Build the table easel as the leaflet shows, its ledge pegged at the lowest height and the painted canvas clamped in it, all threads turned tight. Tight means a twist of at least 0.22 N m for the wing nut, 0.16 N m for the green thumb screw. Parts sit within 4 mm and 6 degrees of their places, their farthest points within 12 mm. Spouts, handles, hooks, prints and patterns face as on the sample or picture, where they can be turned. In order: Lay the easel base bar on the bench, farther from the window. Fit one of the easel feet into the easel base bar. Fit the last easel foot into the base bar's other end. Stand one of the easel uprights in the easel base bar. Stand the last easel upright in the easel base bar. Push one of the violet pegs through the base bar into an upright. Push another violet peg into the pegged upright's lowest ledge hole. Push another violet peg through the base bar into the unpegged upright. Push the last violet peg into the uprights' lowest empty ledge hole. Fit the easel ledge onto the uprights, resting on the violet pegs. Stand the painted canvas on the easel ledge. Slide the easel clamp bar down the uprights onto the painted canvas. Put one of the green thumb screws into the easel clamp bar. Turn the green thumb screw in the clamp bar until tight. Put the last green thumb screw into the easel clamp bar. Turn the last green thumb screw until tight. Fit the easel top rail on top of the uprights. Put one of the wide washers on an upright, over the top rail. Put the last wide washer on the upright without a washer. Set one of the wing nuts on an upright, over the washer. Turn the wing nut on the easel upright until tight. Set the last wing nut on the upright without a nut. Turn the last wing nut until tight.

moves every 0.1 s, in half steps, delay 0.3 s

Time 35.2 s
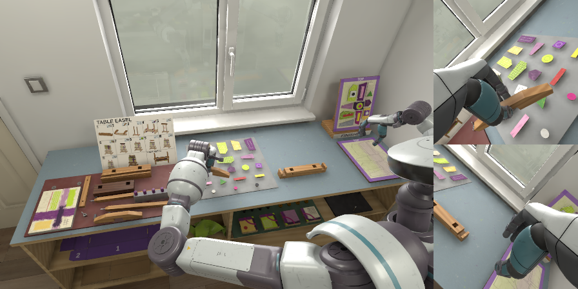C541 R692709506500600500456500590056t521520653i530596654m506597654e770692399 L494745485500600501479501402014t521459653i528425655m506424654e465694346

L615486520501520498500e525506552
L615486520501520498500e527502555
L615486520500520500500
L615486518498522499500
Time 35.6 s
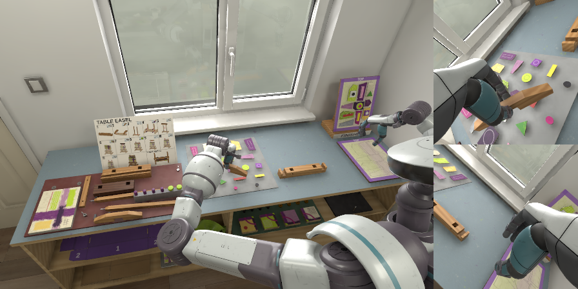C541 R692709506500600500456500590056t521520653i530596654m506597654e770693399 L517742489500600501465501406014t521459653i528425655m506424654e470697355

L615484520498522499500
L615486520501520498500
L615486520501520498500
L615486520500522500500e548498562
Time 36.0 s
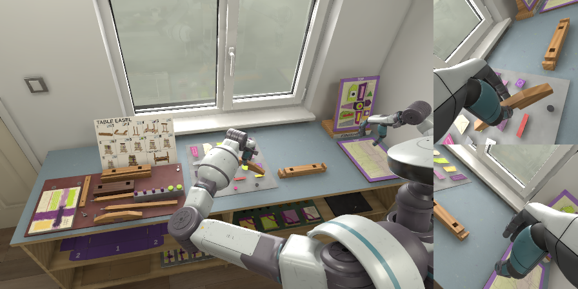C541 R692709506500600500456500590056t521520653i530596654m506597654e770692399 L541740493500600500451500413014t521459653i528425655m506424654e477698367

L615486520500522500500e551494565
L615488520501522498500e555496564
L615490520501522498500
L615488520500522500500
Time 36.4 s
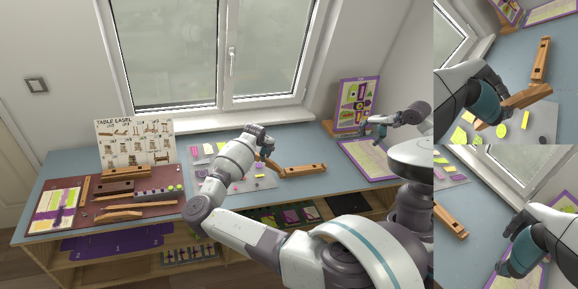C541 R692709506500600500456500590056t521520653i530596654m506597654e770692399 L568736498500600500437500423014t521459653i528425655m506424654e489698384

L615492518500522500500
L615492520501522498500
L615492520501522498500e576490558
L615494520500522500500
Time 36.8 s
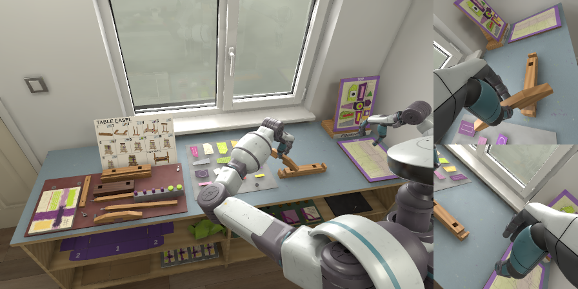C541 R692709506500600500456500590056t521520653i530596654m506597654e770692399 L589735501500600499426500432014t521459653i528425655m506424654e499698394

L615498520502524501500
L615504518500526500500
L615506520501526498500
L615512518501526498500e593474548
